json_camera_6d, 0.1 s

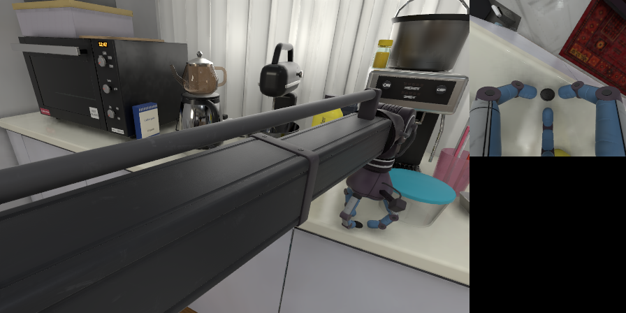R 292 158 572, -4 91 41, -89 -22 40, 37, tips 0 -27 132, 23 13 132, -23 14 132. Camera 1154, 4 -91 -41
{"arm": {"position": [0.292, 0.158, 0.572], "rotation": [-0.455, 0.352, -0.818, -0.890, -0.219, 0.400], "gripper": 0.037, "thumb": [0.000, -0.027, 0.132], "index": [0.023, 0.013, 0.132], "middle": [-0.023, 0.014, 0.132]}}

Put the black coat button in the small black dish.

{"arm": {"position": [0.292, 0.162, 0.574], "rotation": [-0.454, 0.354, -0.818, -0.890, -0.219, 0.400], "gripper": 0.037, "thumb": [0.000, -0.027, 0.132], "index": [0.023, 0.013, 0.132], "middle": [-0.023, 0.014, 0.132]}}
